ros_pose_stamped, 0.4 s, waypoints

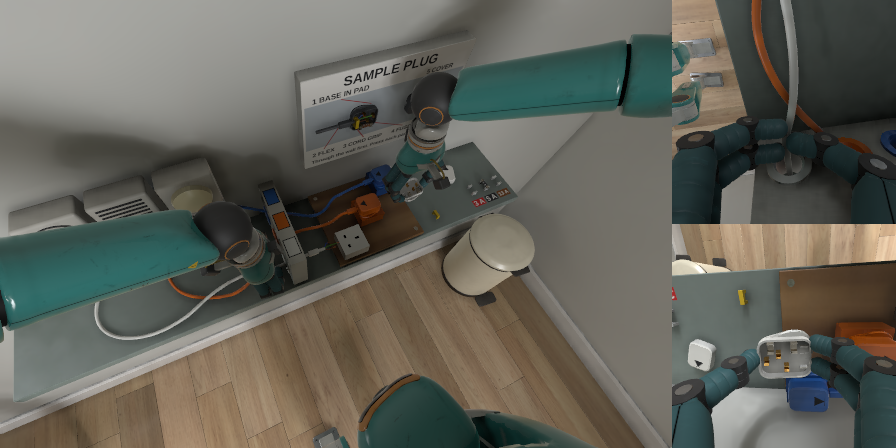R 513 -216 84, 1 -12 -99, -6 99 -12, 42, tips 0 -29 145, 12 29 146, -12 30 146. L 451 101 40, 9 -17 -98, 99 -9 11, 0, tips 0 10 130, 12 -5 131, -12 -6 132. Base. Camera 212 94 633, 43 -21 -88, -35 -93 5
right_pose: {position: {x: 0.5127, y: -0.2160, z: 0.0842}, orientation: {x: -0.031, y: 0.998, z: -0.058, w: 0.004}}
right_gripper: {position: 0.0420}
right_thumb: {thumb_x: 0.0000, thumb_y: -0.0292, thumb_z: 0.1446}
right_index: {index_x: 0.0115, index_y: 0.0295, index_z: 0.1461}
right_middle: {middle_x: -0.0115, middle_y: 0.0303, middle_z: 0.1463}
left_pose: {position: {x: 0.4506, y: 0.1013, z: 0.0398}, orientation: {x: 0.736, y: 0.669, z: -0.024, w: 0.097}}
left_gripper: {position: 0.0000}
left_thumb: {thumb_x: 0.0000, thumb_y: 0.0103, thumb_z: 0.1297}
left_index: {index_x: 0.0115, index_y: -0.0054, index_z: 0.1309}
left_middle: {middle_x: -0.0115, middle_y: -0.0062, middle_z: 0.1317}
base: {forward: 0.0000, left: 0.0000, turn_left: 0.000}

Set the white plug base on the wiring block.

right_pose: {position: {x: 0.4764, y: -0.1174, z: 0.0956}, orientation: {x: -0.037, y: 0.999, z: -0.008, w: 0.003}}
right_gripper: {position: 0.0279}
right_thumb: {thumb_x: 0.0000, thumb_y: -0.0035, thumb_z: 0.1351}
right_index: {index_x: 0.0115, index_y: 0.0082, index_z: 0.1402}
right_middle: {middle_x: -0.0115, middle_y: 0.0087, middle_z: 0.1404}
left_pose: {position: {x: 0.4507, y: 0.1012, z: 0.0396}, orientation: {x: 0.737, y: 0.669, z: -0.024, w: 0.097}}
left_thumb: {thumb_x: 0.0000, thumb_y: 0.0045, thumb_z: 0.1269}
left_index: {index_x: 0.0115, index_y: -0.0011, index_z: 0.1285}
left_middle: {middle_x: -0.0115, middle_y: -0.0007, middle_z: 0.1285}
base: {forward: -0.0001, left: 0.0001, turn_left: 0.000}
